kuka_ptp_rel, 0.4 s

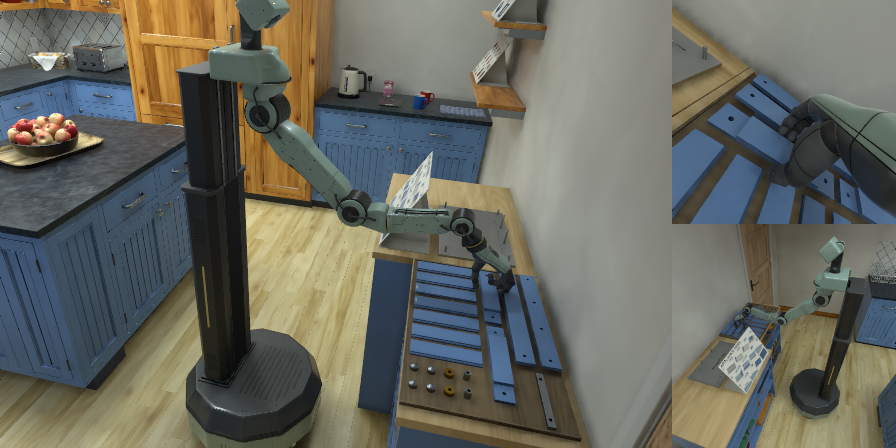R joints 2 43 58 5 -63 -7, 847 1 43, 0 1 -100, 100 7 0, 56, tips 20 19 149, 31 94 150, 8 94 149, -13 49 80. Torso joints 667. Base. Camera 640 -1323 912, -21 85 -48, 96 26 6

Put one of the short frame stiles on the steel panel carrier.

PTP_REL {A1 0.08, A2 -1.63, A3 3.01, A4 0.00, A5 -1.41, A6 0.04}
GRIP(55.9)
